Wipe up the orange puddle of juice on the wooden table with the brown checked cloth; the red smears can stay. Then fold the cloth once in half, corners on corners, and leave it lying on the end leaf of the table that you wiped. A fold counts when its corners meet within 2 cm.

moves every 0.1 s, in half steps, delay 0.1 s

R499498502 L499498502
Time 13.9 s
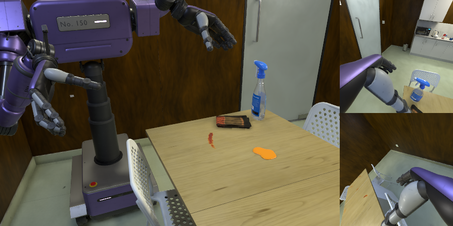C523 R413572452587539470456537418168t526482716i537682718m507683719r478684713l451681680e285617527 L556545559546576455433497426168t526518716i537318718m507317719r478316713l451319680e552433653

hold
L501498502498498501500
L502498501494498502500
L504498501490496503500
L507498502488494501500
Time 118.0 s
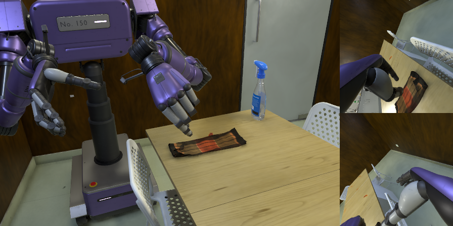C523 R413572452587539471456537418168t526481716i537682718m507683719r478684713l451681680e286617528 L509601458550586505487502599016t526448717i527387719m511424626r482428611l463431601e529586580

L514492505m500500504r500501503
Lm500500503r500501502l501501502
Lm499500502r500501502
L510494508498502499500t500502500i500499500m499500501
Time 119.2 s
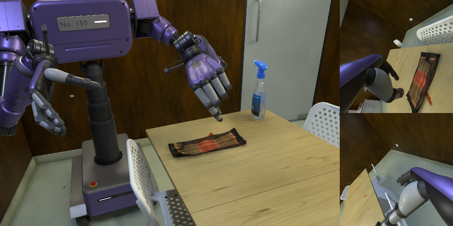C523 R414572453587539471456537418168t526481716i537682718m507683719r478684713l451681680e286618527 L542597474545585473514523596022t526452717i529385719m509424630r482429616l463432604e563582635

L569532562486516502500
L561538556488512501500i501498500
L548536547492510502500m499500500
L535530538496506501500i500499500
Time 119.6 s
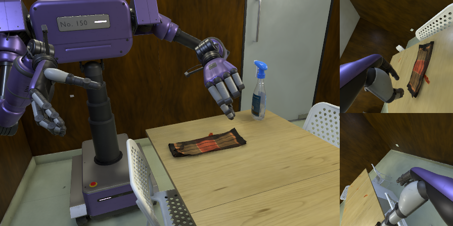C523 R413572453587539471456537418168t526481716i537682718m507683719r478684713l451681680e286618527 L555603485540582459526533591022t526452717i531385719m508423630r482429616l463432604e570572664

L521516523i500499500m498500500
L507506511502498499500
Li500499500
Li500499500m498500500
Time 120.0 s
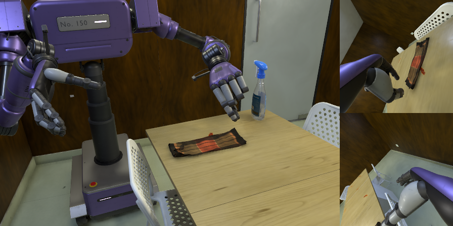C523 R413572452587539470456537418168t526481716i537682718m507683719r478684713l451681680e286617527 L559606488538581456528535589022t526452717i532385719m506423631r482429616l463432604e571569669

Li501499500
Lm498500500
L501498504i500499500m498501499
L502498506i500499500m498501499
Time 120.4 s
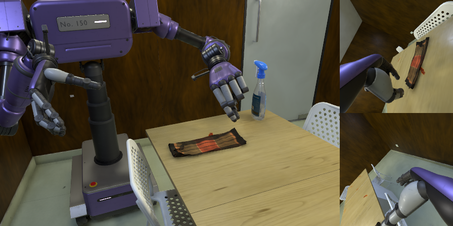C523 R413572452587539470456537418168t526481716i537682718m507683719r478684713l451681680e286617527 L559606488539582457528534590022t526452717i534385719m505423631r482429616l463432604e571569668

Lm498500500
hold
hold
Li499500500
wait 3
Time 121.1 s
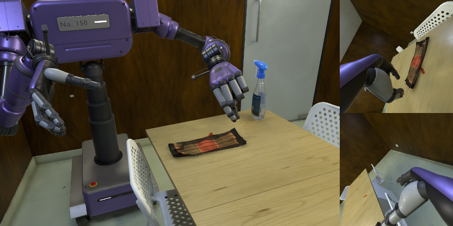C523 R413572452587539470456537418168t526481716i537682718m507683719r478684713l451681680e286617527 L559606488539582457527534590022t526452717i536384719m503424630r482429616l463432604e571569669

hold
hold
hold
hold
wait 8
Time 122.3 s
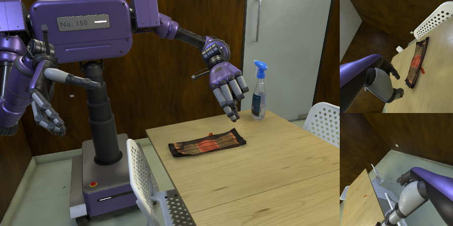C523 R413572452587539470456537418168t526481716i537682718m507683719r478684713l451681680e286617527 L559606488539582457527534590022t526452717i536384719m503424630r482429616l463432604e571569669

hold
hold
hold
hold
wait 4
